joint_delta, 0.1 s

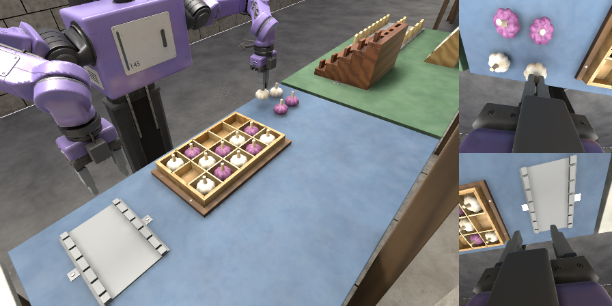R joints 156 58 21 113 -39 -87 56, 452 -339 173, 0 0 -100, 1 -100 0, 60. L joints 151 94 24 138 -61 -108 82, 345 317 90, 0 0 -100, 2 -100 0, 8. Torso joints 709. Base. Camera 933 -426 582, -55 51 -66, 71 70 -5

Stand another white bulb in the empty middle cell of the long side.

R498501500499499501498500 L448315579506556637535497 B500500500
